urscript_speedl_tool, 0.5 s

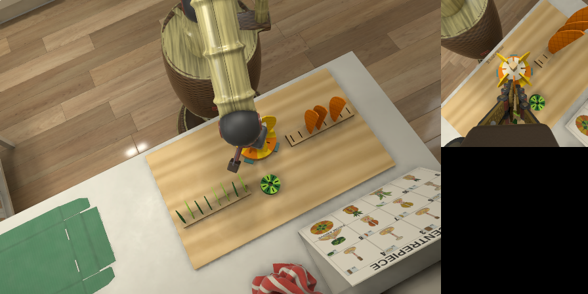R 10 870 329, 8 96 25, 95 1 -32, 2. Camera 1028, -8 94 34, 100 8 0

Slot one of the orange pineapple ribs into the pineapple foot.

speedl(in_tool([0.000, 0.000, 0.000, 0.00, 0.00, 0.00]), a=5)
rq_move(230)
